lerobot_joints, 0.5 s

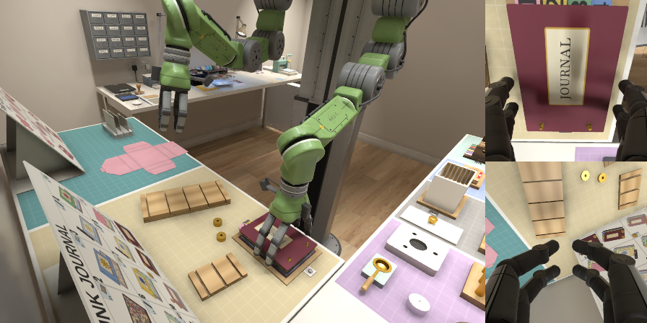R joints -8 5 66 47 47 -131 -3, 610 -120 260, 24 3 -97, 50 86 15, 15, tips 19 -16 147, 18 16 147, -18 16 147, -18 -16 146. L joints 0 -2 65 19 30 -98 21, 541 198 35, 0 0 -100, -99 16 0, 126, tips 18 73 147, 18 -73 147, -18 -73 147, -18 73 147. Torso joints 794. Base. Camera 986 395 518, -69 -53 -49, -63 78 5
{"right_j1.pos": -8.5, "right_j2.pos": 5.0, "right_j3.pos": 66.3, "right_j4.pos": 46.9, "right_j5.pos": 47.4, "right_j6.pos": -130.9, "right_j7.pos": -3.0, "right_grip.pos": 12, "right_thumb_x.pos": 18.7, "right_thumb_y.pos": -15.6, "right_thumb_z.pos": 146.5, "right_index_x.pos": 18.4, "right_index_y.pos": 15.6, "right_index_z.pos": 146.6, "right_middle_x.pos": -18.4, "right_middle_y.pos": 15.7, "right_middle_z.pos": 146.7, "right_ring_x.pos": -18.4, "right_ring_y.pos": -16.0, "right_ring_z.pos": 146.3, "left_j1.pos": 0.0, "left_j2.pos": -1.6, "left_j3.pos": 64.6, "left_j4.pos": 18.6, "left_j5.pos": 29.8, "left_j6.pos": -97.8, "left_j7.pos": 20.5, "left_grip.pos": 100, "left_thumb_x.pos": 18.5, "left_thumb_y.pos": 73.3, "left_thumb_z.pos": 146.9, "left_index_x.pos": 18.4, "left_index_y.pos": -73.1, "left_index_z.pos": 147.1, "left_middle_x.pos": -18.4, "left_middle_y.pos": -73.0, "left_middle_z.pos": 147.2, "left_ring_x.pos": -18.4, "left_ring_y.pos": 73.1, "left_ring_z.pos": 147.2, "t1.pos": 794.3, "forward.pos": 0.0, "left.pos": 0.0, "turn_left.pos": 0.0}

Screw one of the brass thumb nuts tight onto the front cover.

{"right_j1.pos": -8.5, "right_j2.pos": 5.0, "right_j3.pos": 66.3, "right_j4.pos": 46.9, "right_j5.pos": 47.4, "right_j6.pos": -130.9, "right_j7.pos": -3.0, "right_grip.pos": 12, "right_thumb_x.pos": 18.7, "right_thumb_y.pos": -15.6, "right_thumb_z.pos": 146.6, "right_index_x.pos": 18.4, "right_index_y.pos": 15.5, "right_index_z.pos": 146.6, "right_middle_x.pos": -18.4, "right_middle_y.pos": 15.7, "right_middle_z.pos": 146.7, "right_ring_x.pos": -18.4, "right_ring_y.pos": -15.9, "right_ring_z.pos": 146.3, "left_j1.pos": 0.0, "left_j2.pos": -2.2, "left_j3.pos": 66.2, "left_j4.pos": 18.7, "left_j5.pos": 30.4, "left_j6.pos": -99.1, "left_j7.pos": 21.1, "left_grip.pos": 98, "left_thumb_x.pos": 18.5, "left_thumb_y.pos": 68.3, "left_thumb_z.pos": 146.9, "left_index_x.pos": 18.4, "left_index_y.pos": -68.1, "left_index_z.pos": 147.1, "left_middle_x.pos": -18.4, "left_middle_y.pos": -68.0, "left_middle_z.pos": 147.2, "left_ring_x.pos": -18.4, "left_ring_y.pos": 68.1, "left_ring_z.pos": 147.2, "t1.pos": 794.4, "forward.pos": 0.0, "left.pos": 0.0, "turn_left.pos": 0.0}
